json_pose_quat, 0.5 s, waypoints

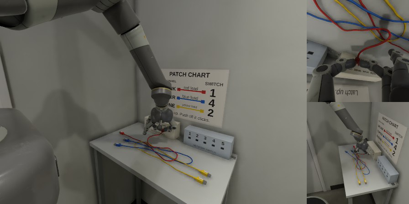R 724 191 83, 40 25 -88, -48 88 3, 7, tips 0 -18 158, 30 95 176, 0 13 160, -30 94 177. Camera 126 -241 421, 75 62 -23, 64 -77 1
{"arm": {"position": [0.724, 0.191, 0.083], "rotation": [0.230, -0.235, 0.941, 0.076], "gripper": 0.007, "thumb": [0.000, -0.018, 0.158], "index": [0.030, 0.095, 0.176], "middle": [0.000, 0.013, 0.160], "ring": [-0.030, 0.094, 0.177]}}

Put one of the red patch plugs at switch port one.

{"arm": {"position": [0.724, 0.081, 0.078], "rotation": [0.235, -0.123, 0.963, 0.044], "gripper": 0.000, "thumb": [0.000, -0.008, 0.153], "index": [0.030, 0.096, 0.176], "middle": [0.000, -0.002, 0.151], "ring": [-0.030, 0.095, 0.176]}}
